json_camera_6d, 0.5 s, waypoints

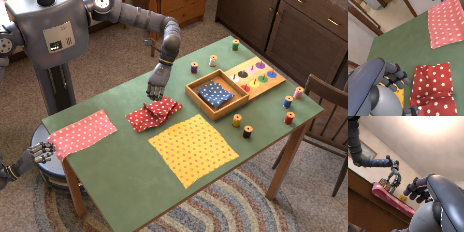R -512 150 1598, 79 -11 60, 34 -74 -58, 66, tips 15 6 124, 21 87 125, 4 87 125, -13 87 121, -27 89 109. L -79 -100 1646, -4 66 75, 47 -65 60, 40, tips 15 -19 124, 21 -75 125, 4 -74 125, -12 -75 121, -28 -78 109. Base. Camera 1310, 4 -66 -75
{"right": {"position": [-0.512, 0.150, 1.598], "rotation": [-0.506, -0.661, 0.554, 0.336, -0.743, -0.579], "gripper": 0.066, "thumb": [0.015, 0.006, 0.124], "index": [0.021, 0.087, 0.125], "middle": [0.004, 0.087, 0.125], "ring": [-0.013, 0.087, 0.121], "little": [-0.027, 0.089, 0.109]}, "left": {"position": [-0.079, -0.100, 1.646], "rotation": [-0.880, -0.381, 0.284, 0.473, -0.649, 0.596], "gripper": 0.040, "thumb": [0.015, -0.019, 0.124], "index": [0.021, -0.075, 0.125], "middle": [0.004, -0.074, 0.125], "ring": [-0.012, -0.075, 0.121], "little": [-0.028, -0.078, 0.109]}, "base": [0.000, 0.000, 0.000]}

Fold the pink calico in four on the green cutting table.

{"right": {"position": [-0.477, 0.132, 1.612], "rotation": [-0.506, -0.665, 0.549, 0.331, -0.737, -0.589], "gripper": 0.066, "thumb": [0.015, 0.007, 0.124], "index": [0.021, 0.087, 0.125], "middle": [0.004, 0.087, 0.125], "ring": [-0.013, 0.086, 0.121], "little": [-0.027, 0.089, 0.109]}, "left": {"position": [-0.078, -0.100, 1.646], "rotation": [-0.880, -0.381, 0.283, 0.473, -0.649, 0.596], "gripper": 0.040, "thumb": [0.015, -0.019, 0.124], "index": [0.021, -0.075, 0.125], "middle": [0.004, -0.074, 0.125], "ring": [-0.012, -0.076, 0.121], "little": [-0.028, -0.078, 0.109]}, "base": [0.000, 0.000, 0.000]}
